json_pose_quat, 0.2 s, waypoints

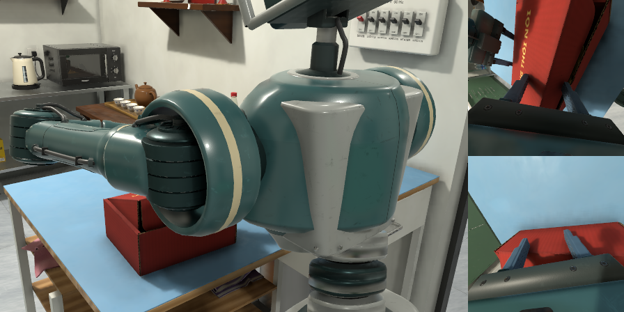R 572 -2 86, 2 30 -95, -6 -95 -30, 70. L 389 16 147, 61 -3 -79, -79 4 -61, 66. Base. Camera -368 501 570, 72 -61 -33, -64 -77 3
{"right": {"position": [0.572, -0.002, 0.086], "rotation": [0.151, -0.988, 0.032, -0.003], "gripper": 0.070}, "left": {"position": [0.389, 0.016, 0.147], "rotation": [0.222, -0.651, 0.687, -0.235], "gripper": 0.066}, "base": [0.000, 0.000, 0.000]}

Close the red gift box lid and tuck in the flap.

{"right": {"position": [0.571, -0.001, 0.086], "rotation": [0.151, -0.988, 0.030, -0.001]}, "left": {"position": [0.389, 0.016, 0.145], "rotation": [0.230, -0.648, 0.685, -0.239]}}
